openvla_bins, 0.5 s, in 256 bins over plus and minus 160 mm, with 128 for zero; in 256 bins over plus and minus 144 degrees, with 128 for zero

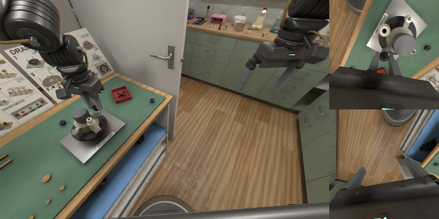R 296 -75 385, 0 67 74, -100 4 -4, 110. L -267 -14 478, 0 67 74, -98 -15 13, 25. Camera 1360, 0 -67 -74

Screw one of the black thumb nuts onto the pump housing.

128 128 128 128 128 128 255 128 130 131 128 128 128 44
